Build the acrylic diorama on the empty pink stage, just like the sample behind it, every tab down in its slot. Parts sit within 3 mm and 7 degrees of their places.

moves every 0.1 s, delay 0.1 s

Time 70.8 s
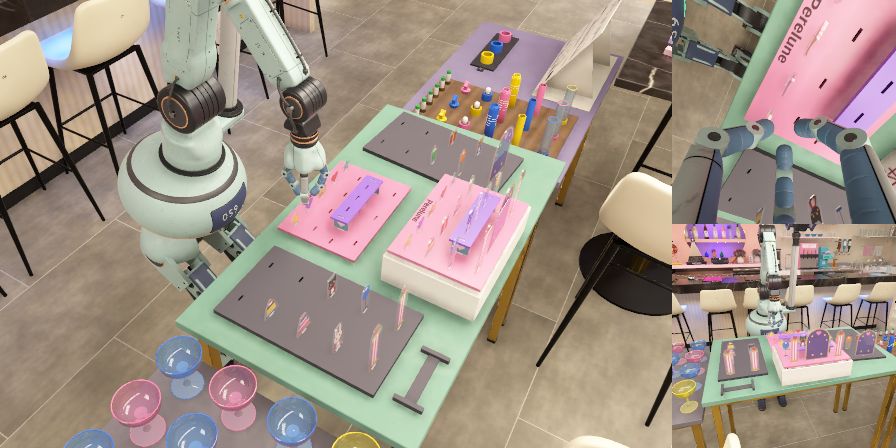C544 R486728510499600501586501450024t500480646i518511647m483510647e437604546

R489499447499501500500
R489502447
R489504448
R489506448
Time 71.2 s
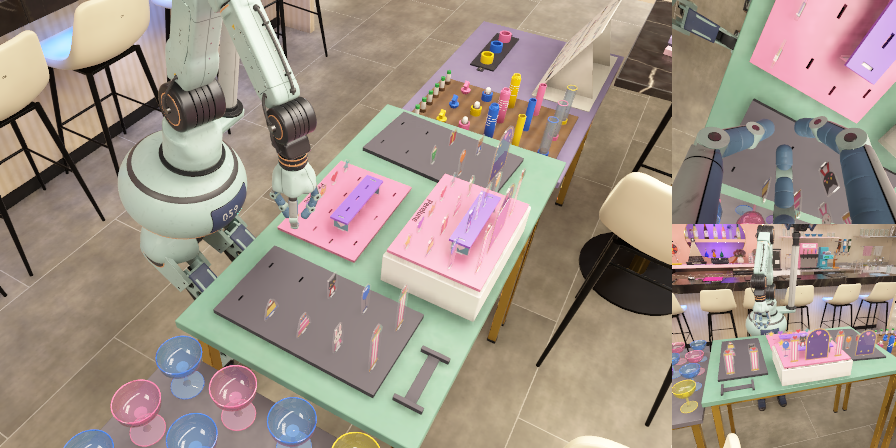C544 R481727487500600502586501449024t500480646i518511647m483510647e443607537

R489507447
R489507447
R489508448
R489508451
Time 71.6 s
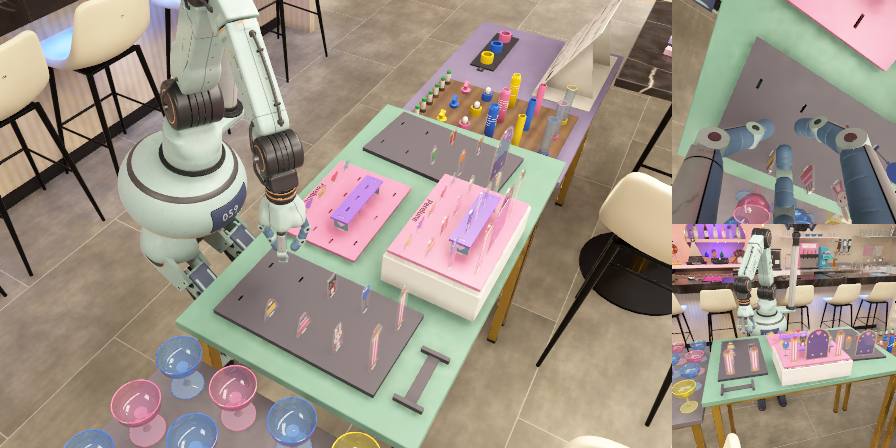C544 R476730461500600502586501449024t500480646i518511647m483510647e448613522

R491508457
R493507465498500500500
R495506476
R497505486
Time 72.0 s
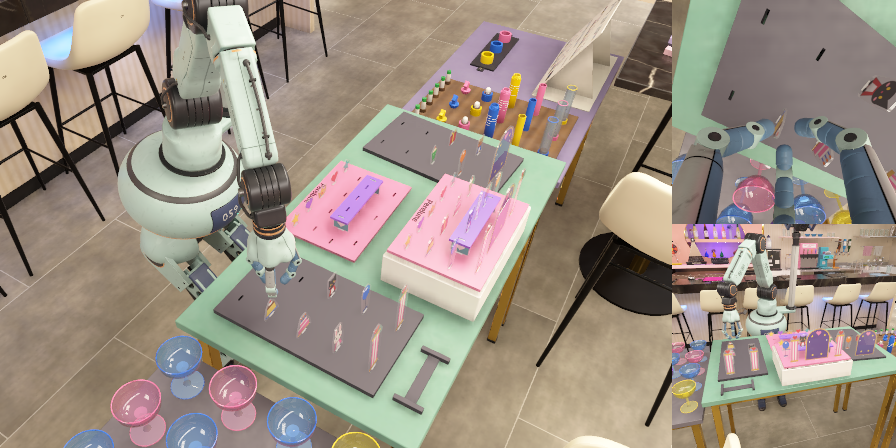C544 R473733447500600501586500449024t500480646i518511647m483510647e449619512

R499503494
hold
hold
hold
R500512500t500504501i496497500m504497500
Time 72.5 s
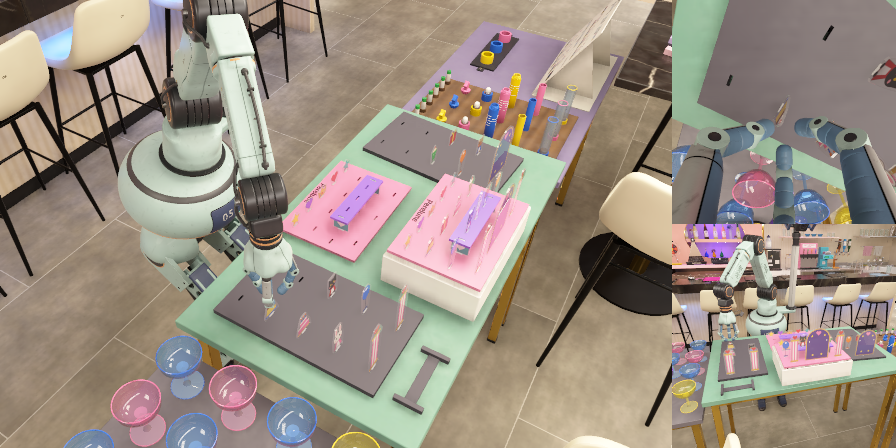C544 R473734444500600500586500449024t500480646i518511647m483510647e449619511

R501522501
R501522501t500504500i495497500m505497500
R500517500t500506500i495497500m505497500
R499510500i495497500m505497500
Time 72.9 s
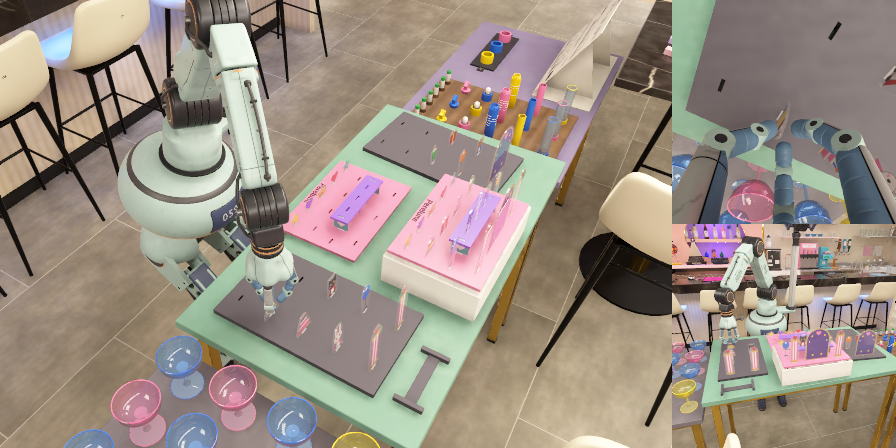C544 R473742445500600500586500449014t500485647i514508647m487507647e451623507

R499504501t500505500i495497500m505497500
R499500501t500501500i495497500m505497500
Ri494497499m500500499
Rt500502499i496497499m502498499
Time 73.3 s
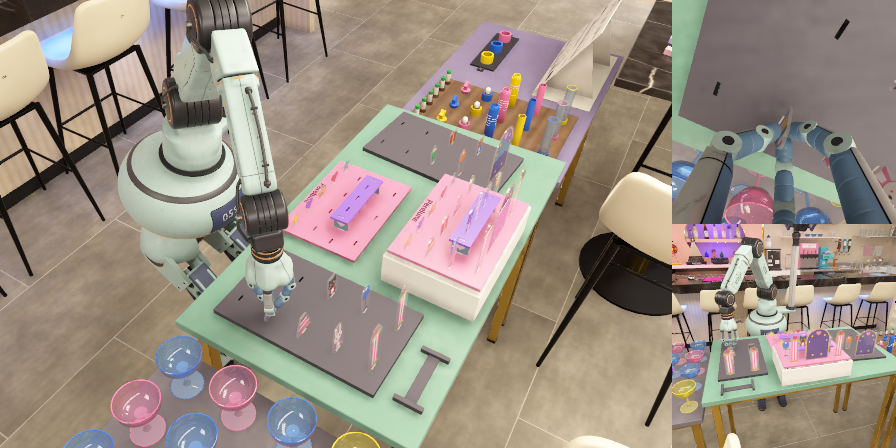C544 R473743445500600500586500449006t500488648i509505648m491505648e451623507

Rt500515493i486491490m516491490
Rt500525485i473484477m529483477
Rt500531477i466479464m535479465
R500499500t500530478i467480466m533480467
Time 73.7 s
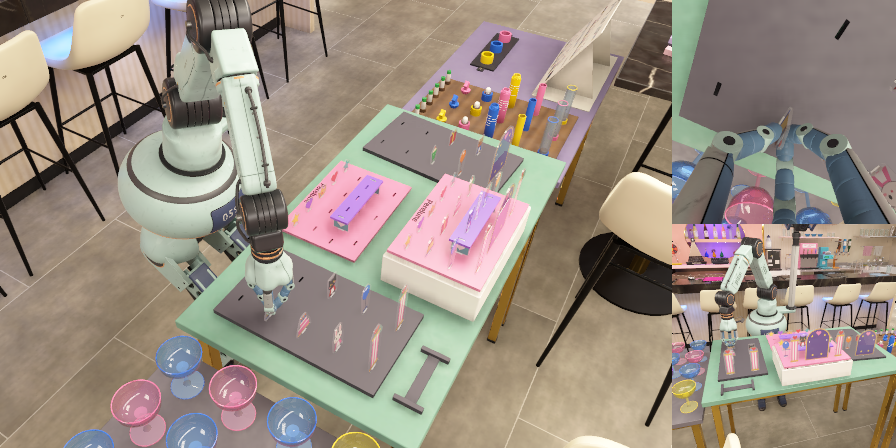C544 R473744445500600500586500449000t500490647i505504646m495504646e451623507

R500495500m533480466
R500489501
R502485505
R504484512
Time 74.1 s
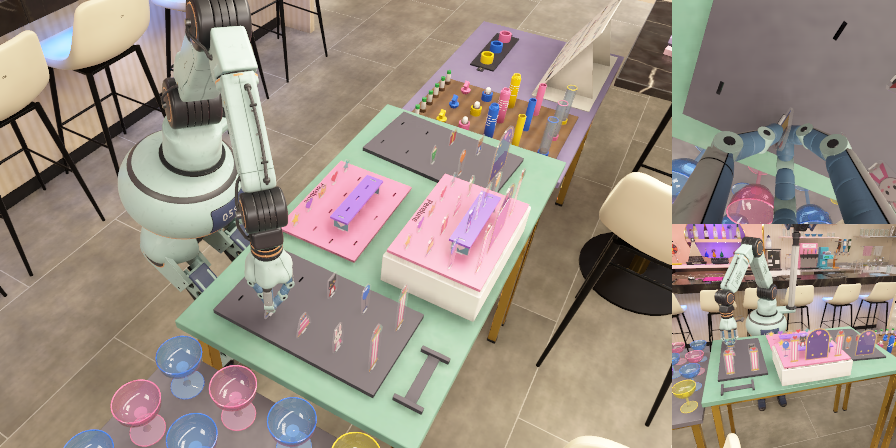C544 R473740445500600500586500449000t500491646i505504646m495504645e450621509

R509488525
R513491537
R515494546
R517497551501500500500
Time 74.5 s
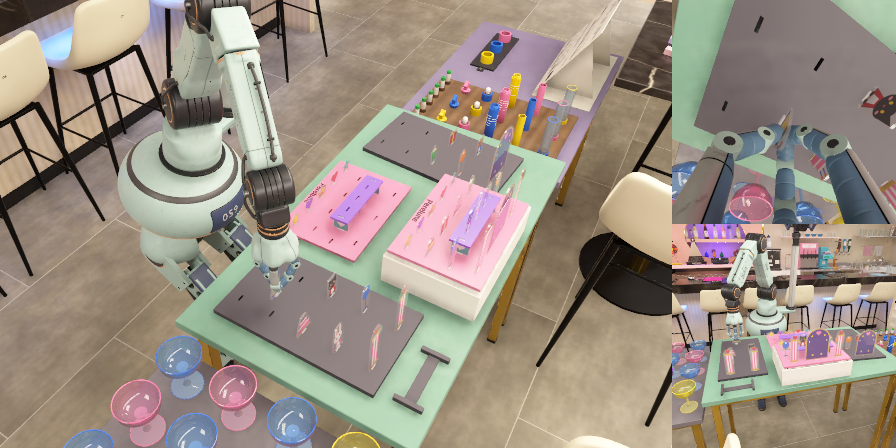C544 R477735458500600499586500449000t500491646i505504646m495504645e449615520

R518498553
R518499553
R517499552501500501500
R517500551
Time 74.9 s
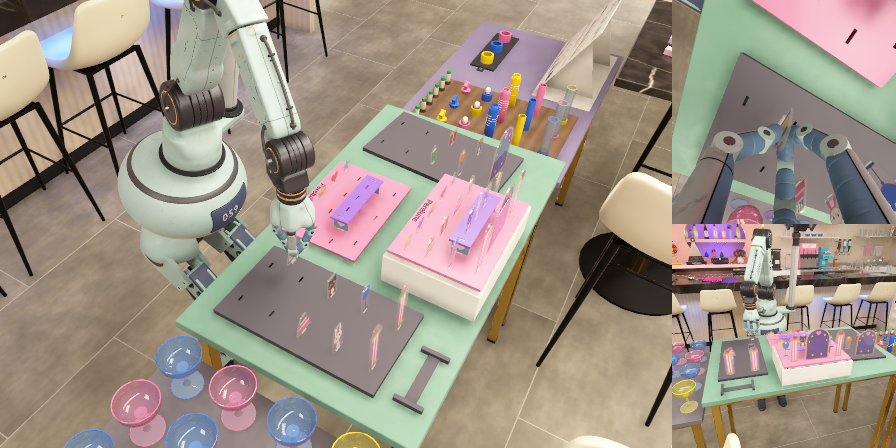C544 R485735484499600500586501449000t500491646i505504646m495504645e448610532

R517500550501499500500
R517502548
R514506540
R511511529
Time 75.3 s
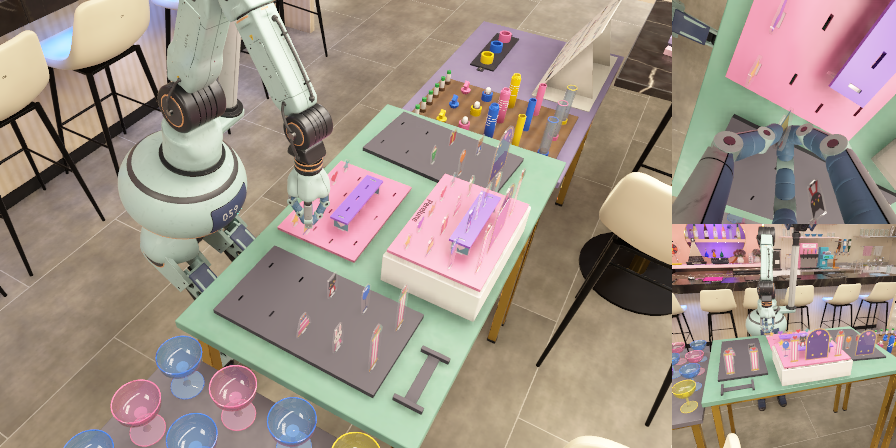C544 R491736504498600500586501450000t500491646i505504646m495504645e446607539

R506513515
R502512505
R500507501
hold
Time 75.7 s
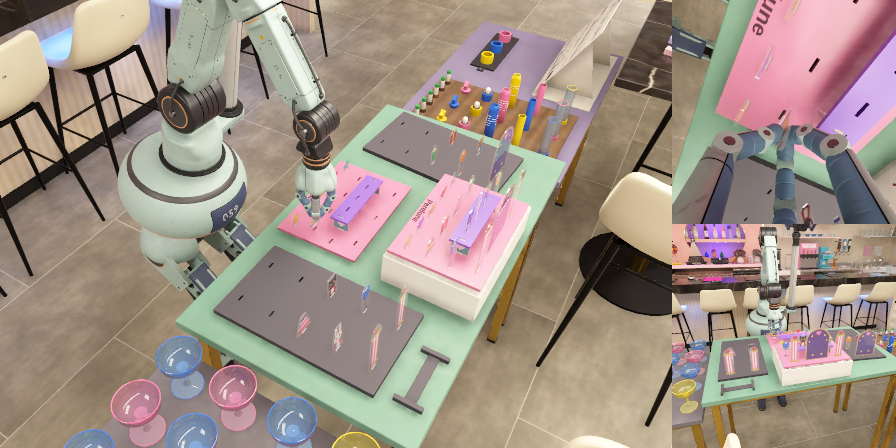C544 R493740508498600500586502450000t500491646i505504646m495504645e449609538

hold
hold
R500501500
R500503500
R500504500
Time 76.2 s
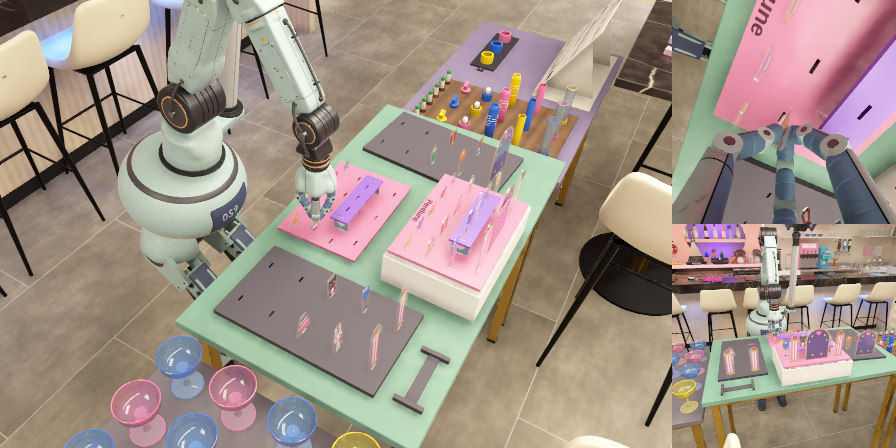C544 R493741508499600501586502450000t500491646i505504646m495504645e450609538

R500505500
R500506500
R500507500
R500505500
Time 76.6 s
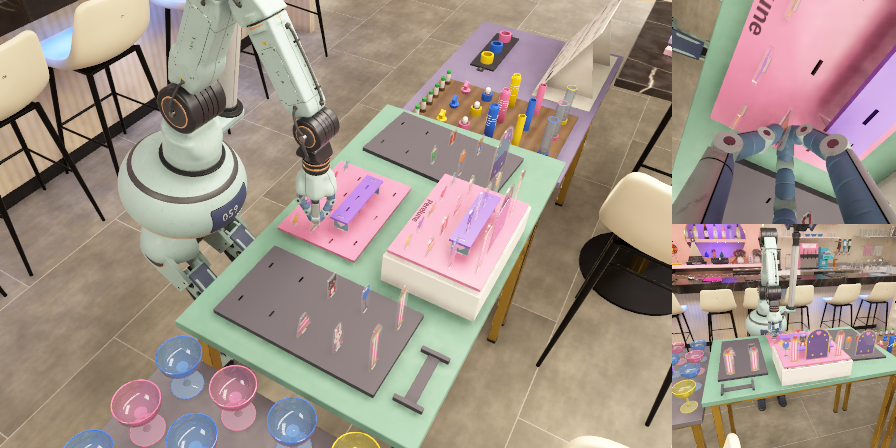C544 R493743508498600501586502450000t500491646i505504646m495504645e452610537

hold
hold
Rt500516491i481488486m519488486
R500502500t500499500i499500500m501500500
Rt500498500i502501500m498501500
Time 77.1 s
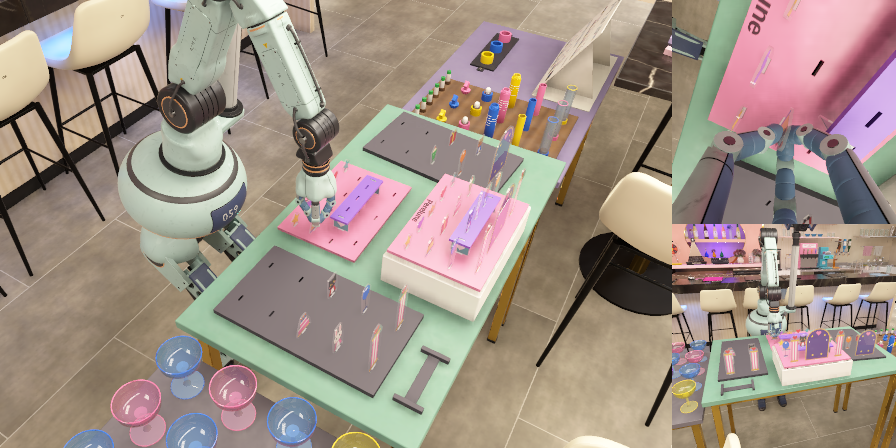C544 R493744508499600501586501450000t500490646i505505646m495505646e452610537

R500501500t500496500i503502500m497502500
R500495500t500491500i509505500m491505500
R500485499t500489500i509504500m491504500
R500472497t500494500i508503500m492503500
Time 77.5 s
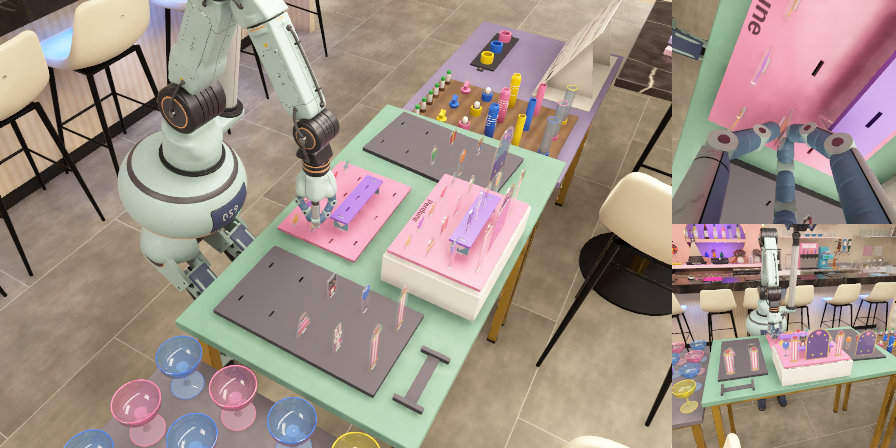C544 R493742508498600501586502450013t500483646i511508646m489508646e450609538

R499462493t500499500
R498462482
R498470470m499500501
R499484459
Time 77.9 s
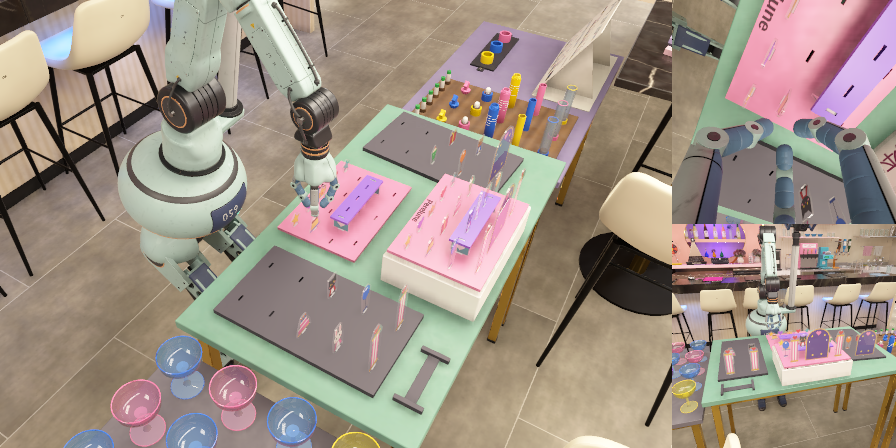C544 R492727503499600500586501450023t500479646i517510646m483510646e442606542

R498496451
R497503449
R497506448499501500500
R497506449
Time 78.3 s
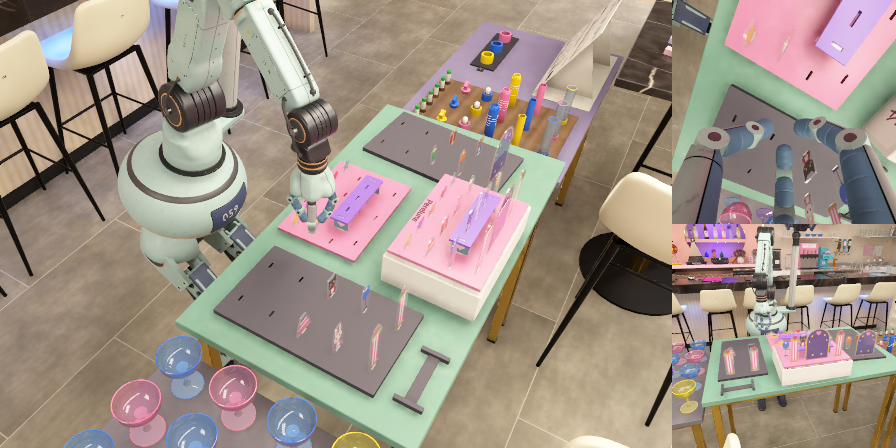C544 R492726479499600501586502449024t500480646i517510646m483510647e448610532

R498506449
R498506448
R498507449
R497507449
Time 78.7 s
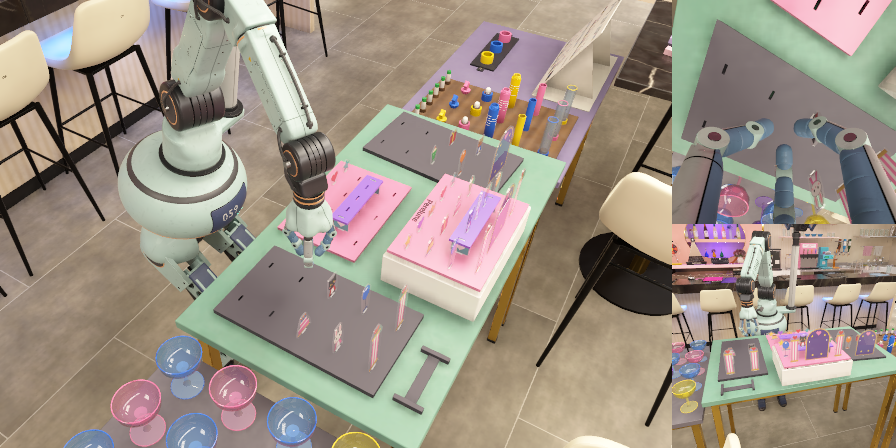C544 R491728459499600501586501449024t500480646i517510646m483510647e454617518

R497507452499500499500
R498507458
R499507467
R499506478
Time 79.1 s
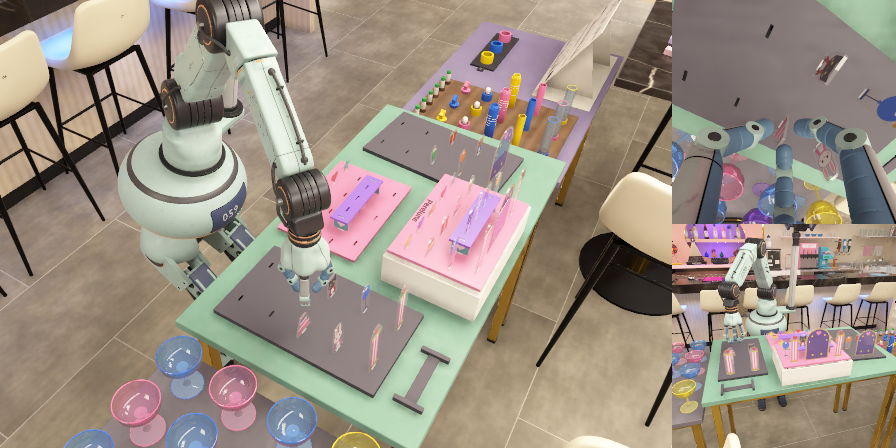C544 R490731439500600501586501449024t500480646i517510646m483510647e456626505

R499505487
hold
R500501499
hold
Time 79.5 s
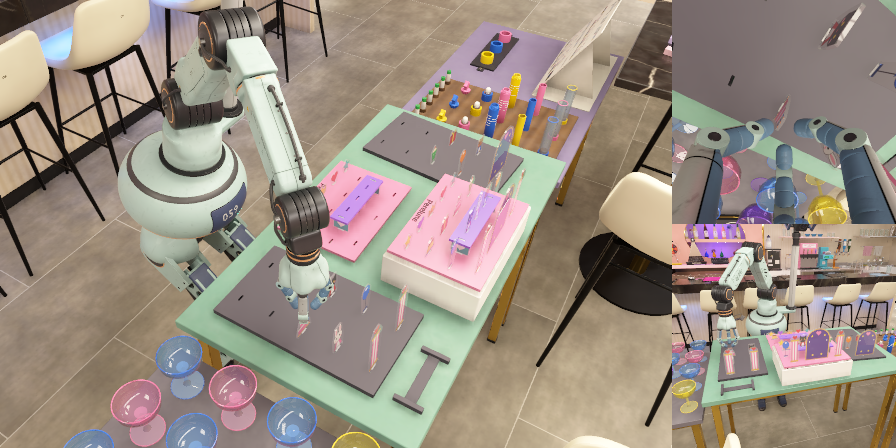C544 R490733434500600501586500449024t500480646i517510646m483510647e457628503

hold
R501510500t500505500i496498500m505497500
R501520500
R500521500t500505500i496498500m505497499
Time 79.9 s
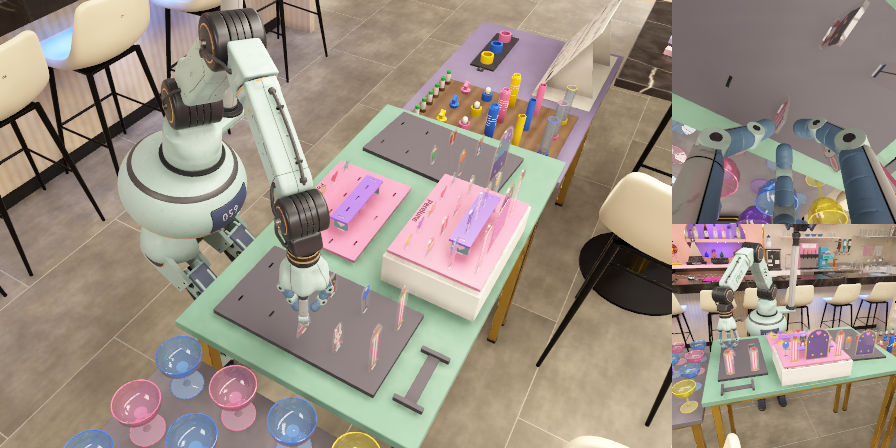C544 R490739435500600501586501449016t500484646i514509646m487508647e457630502

R499516500t500505500i496497500m505497499
R499508501t500505500i496497500m505497500
R499503501t500505500i496497500
Rt500501500i496498500m504497500
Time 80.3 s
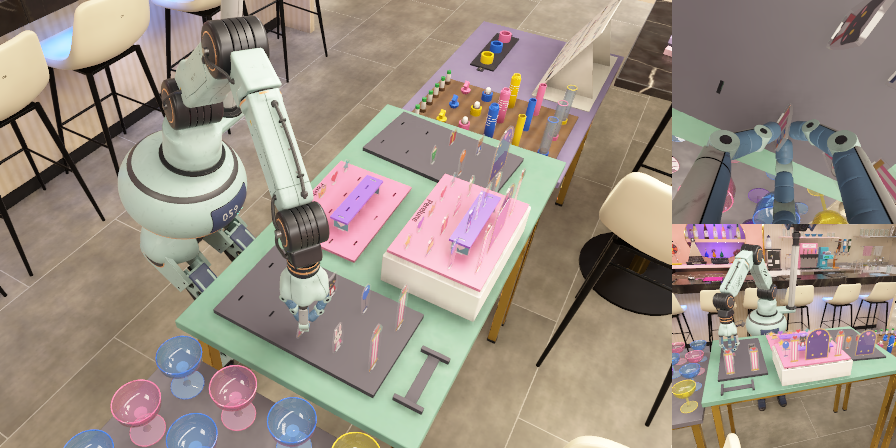C544 R490742435500600500586500449007t500488647i511506647m491506647e458631501

Rt500499500i495497500m500500499
Rm499500499
Ri495497499
Rt500508497i492495495m509494496
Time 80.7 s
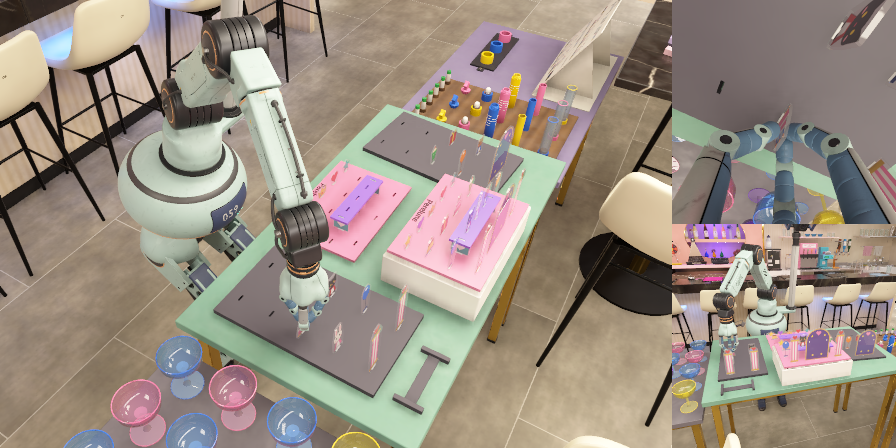C544 R490742435500600500586500449005t500487647i507505647m491506646e458631501

Rt500520489i479487483m523486484
R500499500t500529481i469481470m533481471
R500495500t500530478i467480466m533480467
R500489501t500529479
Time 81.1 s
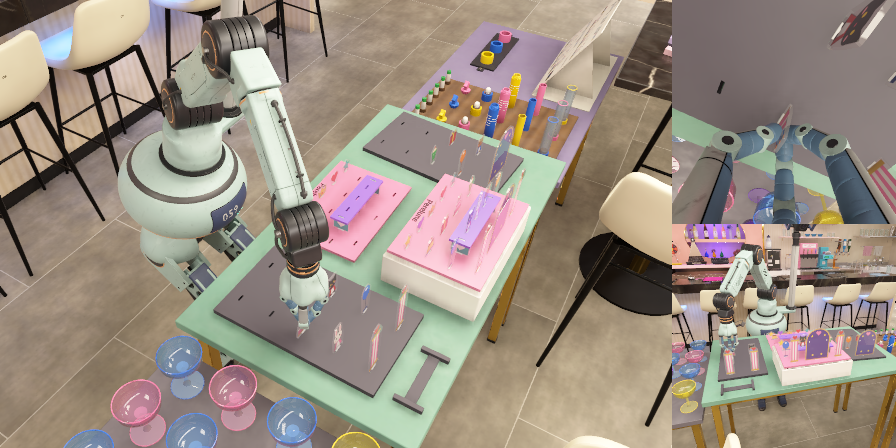C544 R490741435500600500586500449000t500490646i505504646m495504645e458631501

R501483506
R502479512
R506480525
R509484538
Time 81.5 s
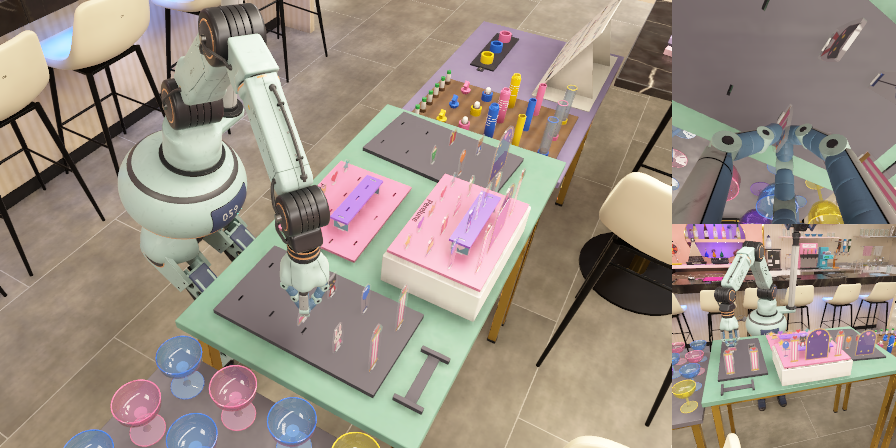C544 R491733440500600500586500449000t500490646i505504646m495504645e456625507

R510488547
R511491550
R511494551
R511495552
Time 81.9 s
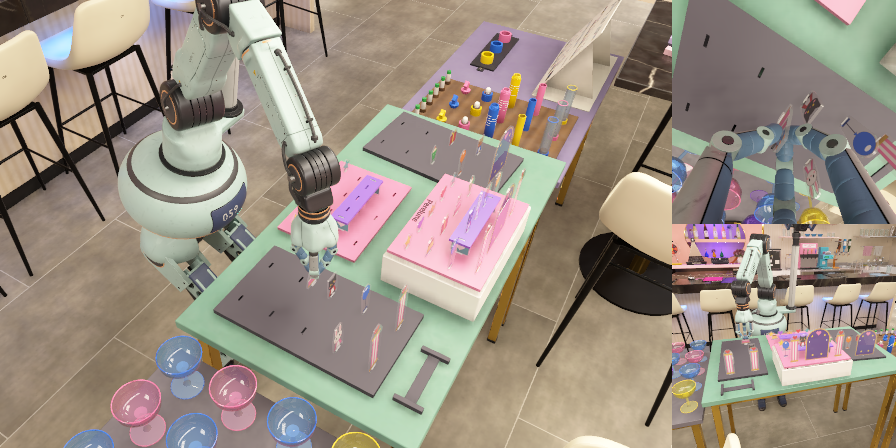C544 R496728465500600500586500449000t500490646i505504646m495504645e454616521

R511496551
R511497550
R512498550
R512498552
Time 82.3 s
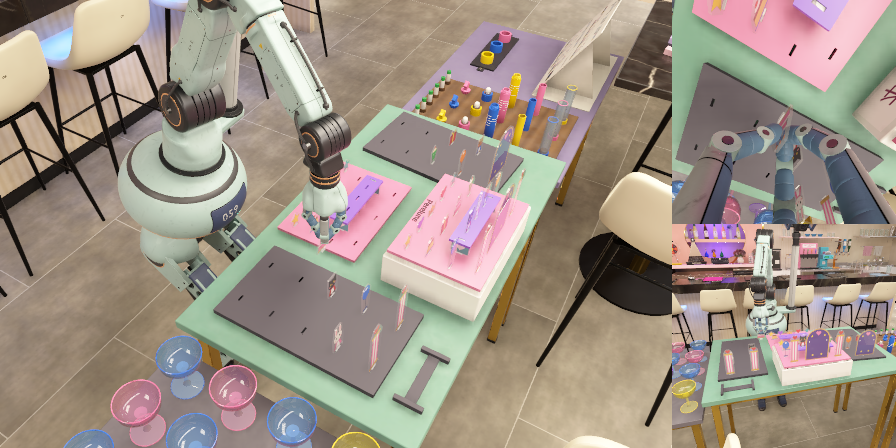C544 R501727487500600500586500449000t500490646i505504646m495504645e451610533

R511498551
R511499551
R511499551501500501500
R512498550
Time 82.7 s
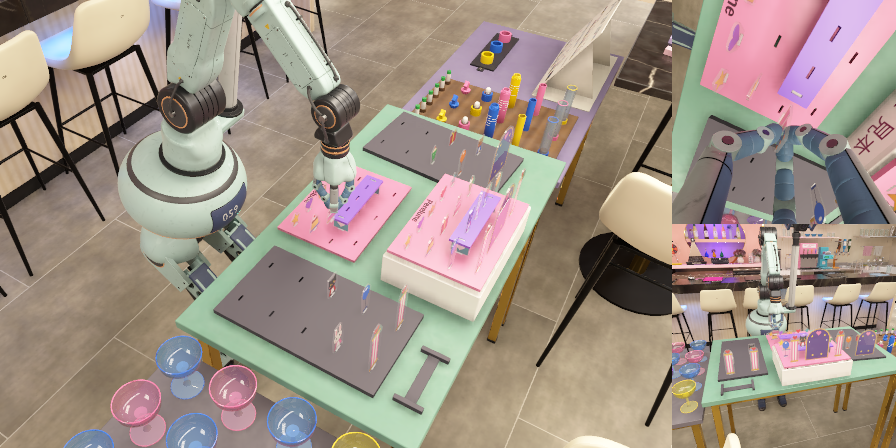C544 R504727507499600499586501449000t500490646i505504646m495504645e447607541

R512499550
R512501551
R511507549
R510514545502499500500
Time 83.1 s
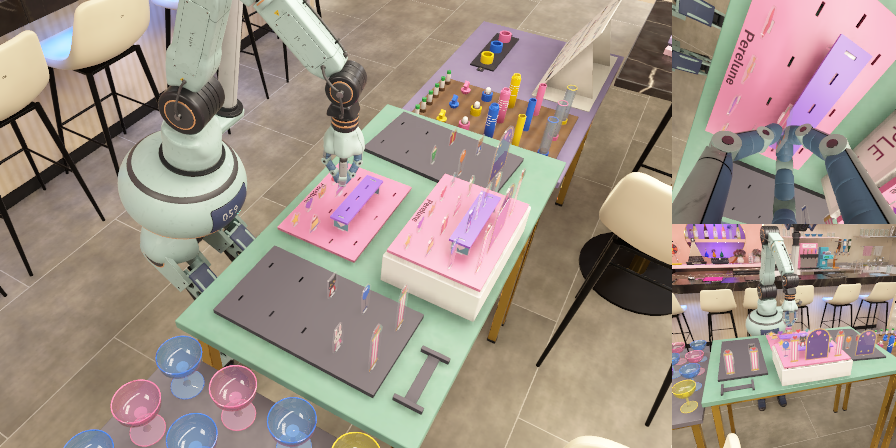C544 R509728532498600499586501449000t500490646i505504646m495504645e446606545

R508521532
R506525520
R503521508
R501514502
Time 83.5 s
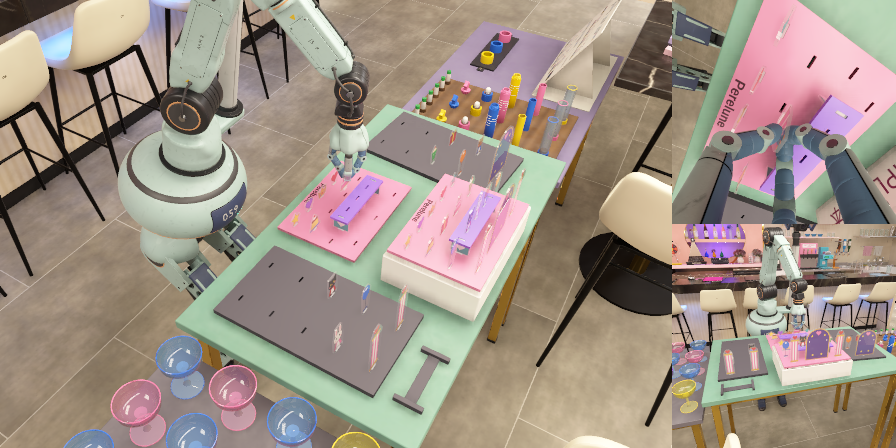C544 R511737539498600501586502450000t500490646i505504646m495504645e454609545

R500507500
R500502500
hold
hold
R500501500
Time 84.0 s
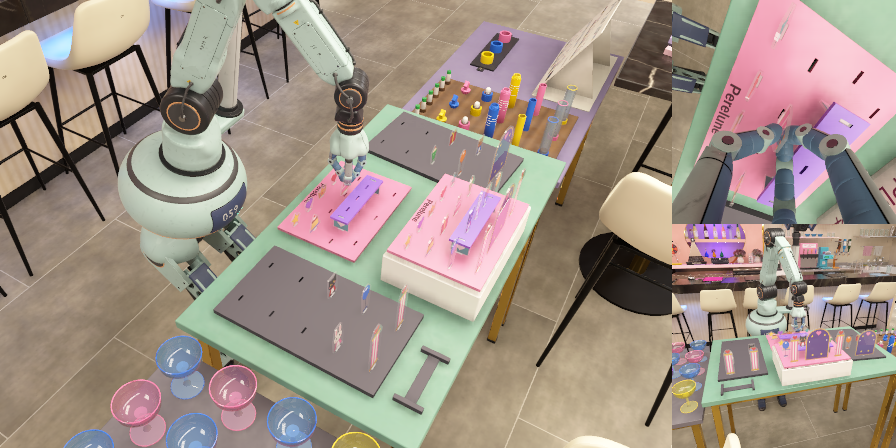C544 R511738539498600501586502450000t500490646i505504646m495504645e455610545

R500503501
R500504500
R500505499
R500506500
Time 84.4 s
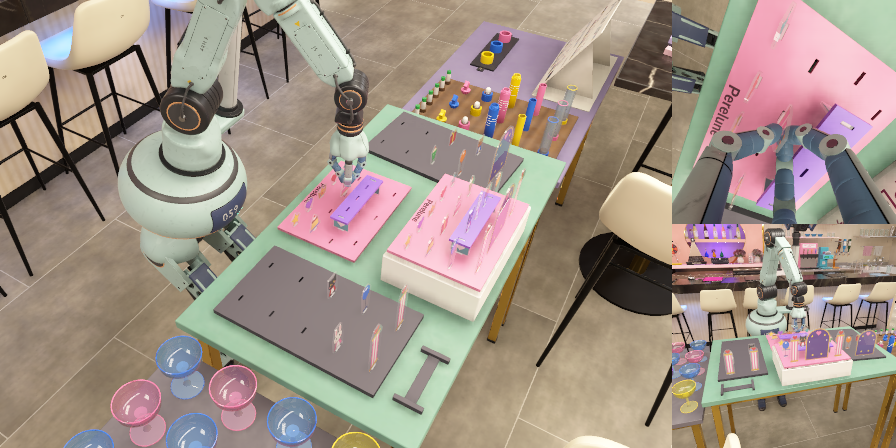C544 R511740539498600501586502450000t500490646i505504646m495504645e456610545

R500507501
R500505500
hold
hold
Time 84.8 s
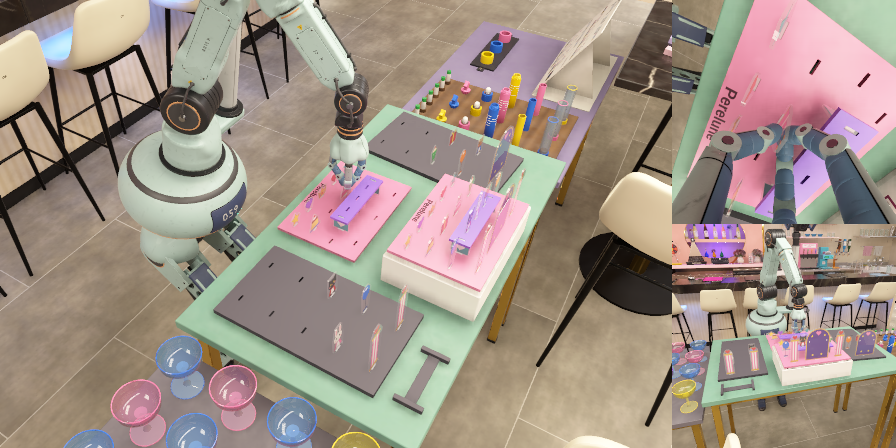C544 R511742540498600501586502450000t500490646i505504646m495504645e458611545

Rt500515491i481489486m519489486
R500502500t500499500i499500500m501500500
Rt500498500i502501500m498501500
R500501500t500497500i503502500m497502500
R500495500t500491500i510505500m491505500
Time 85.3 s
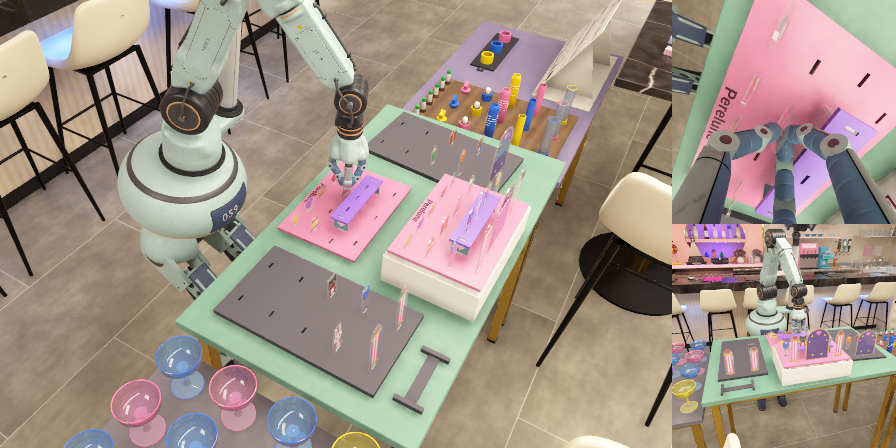C544 R511742540498600501586502450005t500487646i507505646m493505646e458611544

R500485500t500489500i510505500m491505501
R503472502t500494500m492504501
R509463505500501500500t500499501
R521468512t500502500
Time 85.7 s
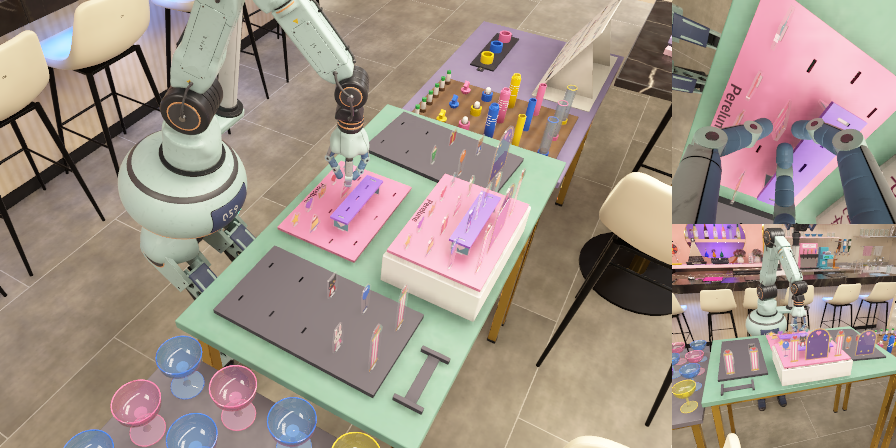C544 R512733540498600501586502450024t500478646i516510646m484510646e451608546

R533479518500501500500
R542491522500502500500i501500500m499500500
R546500524500502499500
R547504526500502499500
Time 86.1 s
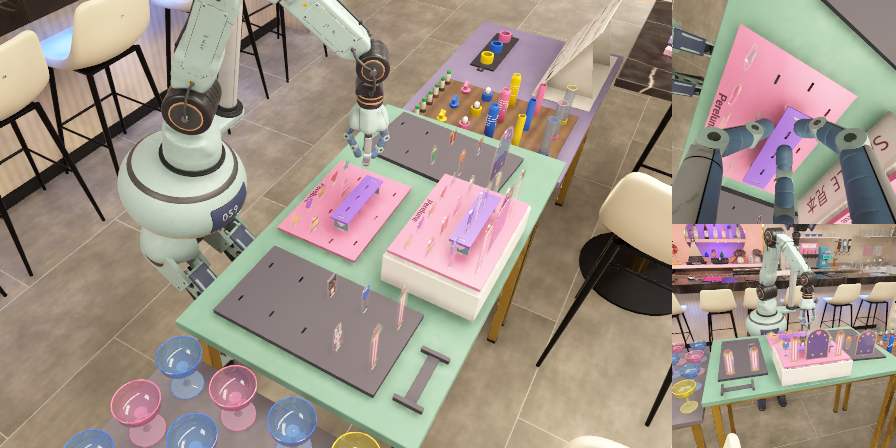C544 R527726549498600501585502448024t500480646i517510646m483510646e460611548

R546505526500502499500
R547505526500502499500
R547505525500502499500
R546505525500502499500
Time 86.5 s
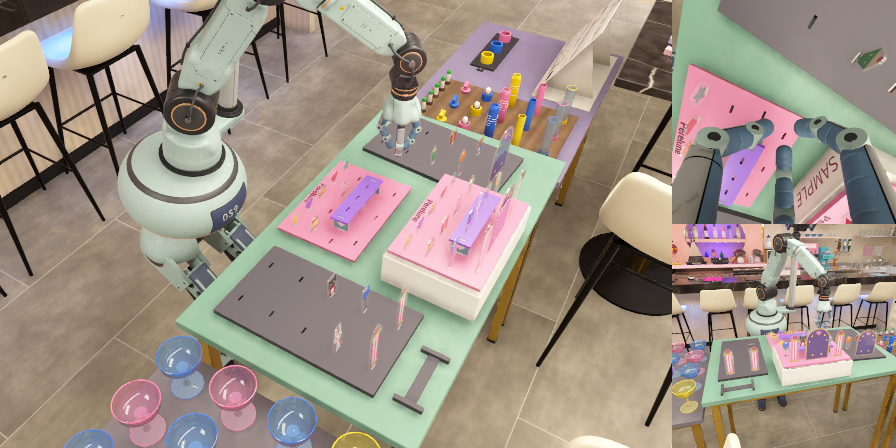C544 R547728560499600500584501445025t500480646i518510646m482510646e476621553

R545505524500502499500
R539506521
R531506517500501499500
R520505512
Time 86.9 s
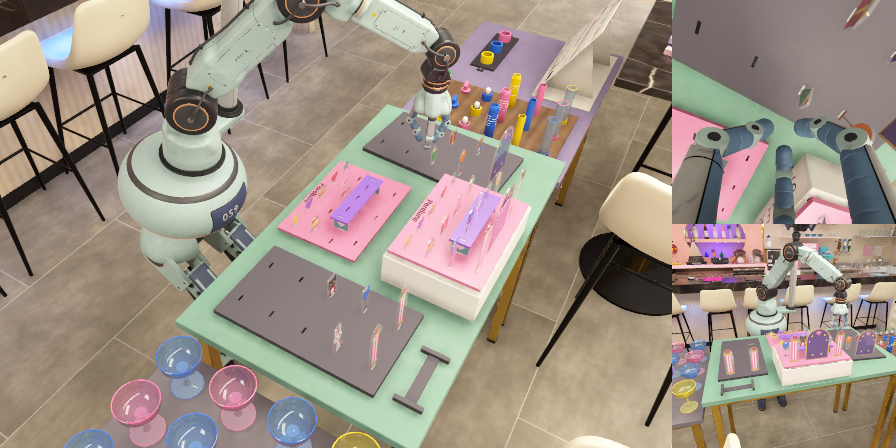C544 R566730571499600500582501443025t500480646i518510646m482510646e488632558

R512505506
R505503503
R501501501
hold
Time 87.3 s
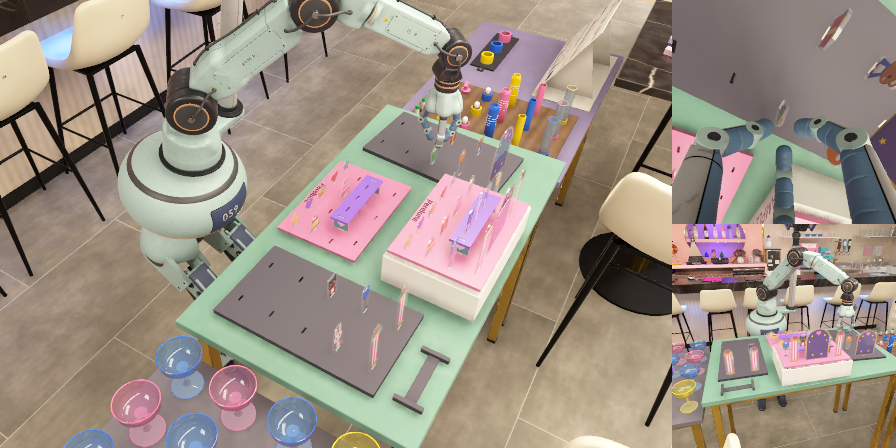C544 R570732573499600500582500443025t500480646i518510646m482510646e491635559

hold
R501511500t500504500i497498500m504498500
R501522500
R500523500t500504500i496498500m504498500
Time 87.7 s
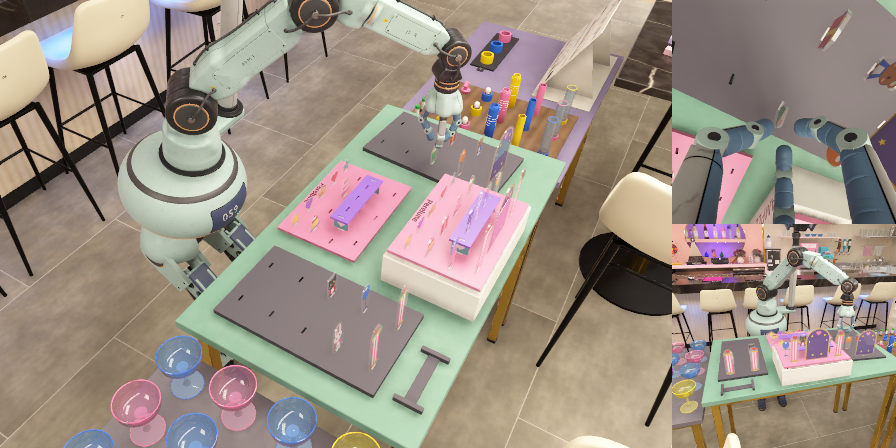C544 R570735573499600500582500443021t500482646i516509646m484509647e492637559

R499517500t500504500i496498500m504498500
R499510501t500504500i496498500m504498500
R499503501t500504500i496498500m504497500
Rt500504500i496498500m504497500
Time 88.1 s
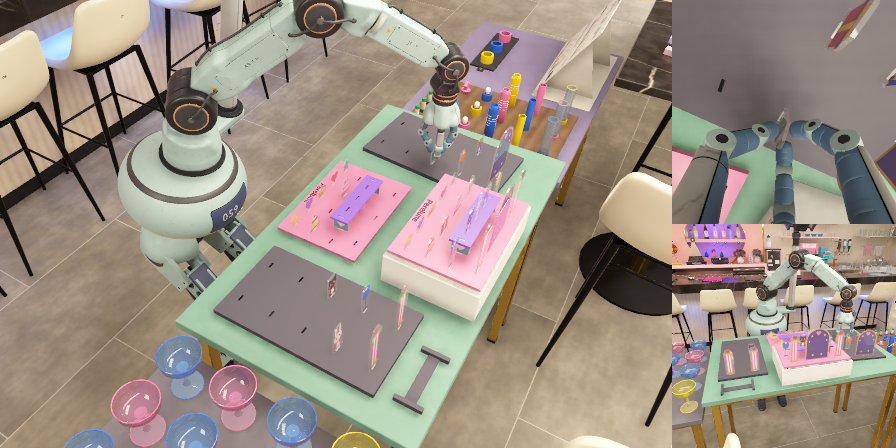C544 R569741573499600500582500443011t500487646i512507646m488507647e493638560

Rt500504500i496498500m504497500
Rt500499500i496497500m501500500
Ri496497500
Ri495496499
